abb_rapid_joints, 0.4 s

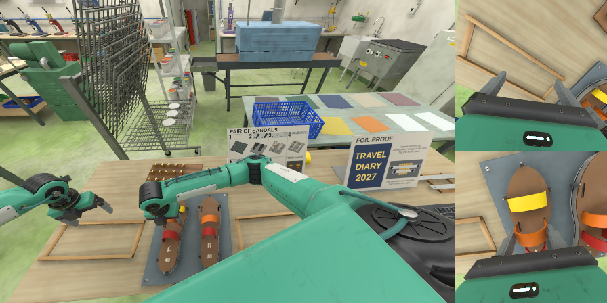R joints 56 6 -85 98 56 -95 107, 429 98 882, -1 0 -100, -32 -95 0, 66. L joints 83 62 -104 105 -99 71 -133, 539 359 931, 0 0 -100, 3 -100 0, 105. Torso joints 732. Base. Head -23 46. Camera 130 -29 1525, 64 -27 -72, -39 -92 0
T_ROB_R: MoveAbsJ [55.8,6.2,-84.8,98.1,56.5,-95.2,107.4], vmax, fine, tool0;
T_ROB_R: g_MoveTo 66.1;
T_ROB_L: MoveAbsJ [83.1,61.6,-104.2,105.2,-98.9,71.2,-133.0], vmax, fine, tool0;
T_ROB_L: g_MoveTo 105.0;
Set_torso [732.5];
Set_base [0.0,0.0,0.0];
Set_head [-22.8,45.8];

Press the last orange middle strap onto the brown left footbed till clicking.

T_ROB_R: MoveAbsJ [55.2,6.4,-85.2,97.9,55.9,-94.6,107.2], vmax, fine, tool0;
T_ROB_R: g_MoveTo 57.2;
Set_base [-0.2,0.1,0.0];
